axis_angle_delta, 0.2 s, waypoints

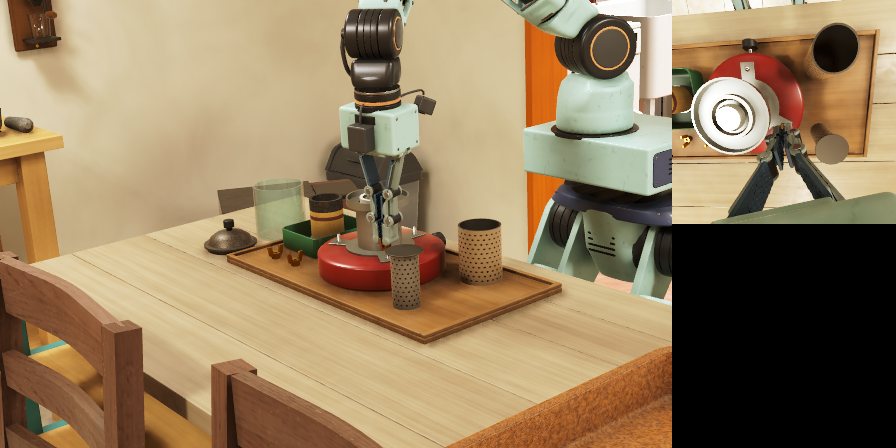R 565 62 95, -4 -5 -100, -20 98 -4, 3. Base. Camera 1494 1187 547, -57 -77 -29, -79 61 -7

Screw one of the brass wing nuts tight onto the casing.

position: 0.0 0.0 -0.3; gripper: 0.0
base: 0.0 0.0 0.0
